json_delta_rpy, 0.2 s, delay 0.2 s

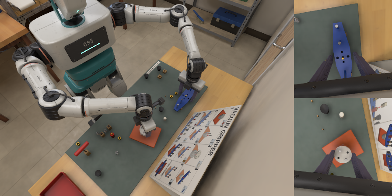R 541 -17 78, 0 0 -100, 96 -27 0, 57. L 537 305 35, 0 0 -100, 99 17 0, 70. Base. Camera 774 -196 863, -39 33 -86, 67 74 -2

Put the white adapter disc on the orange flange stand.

{"right": {"position": {"x": 0.2, "y": 0.1, "z": 0.3}, "grip": 0.37}, "left": {"position": {"x": 0.0, "y": 0.0, "z": -0.4}}}
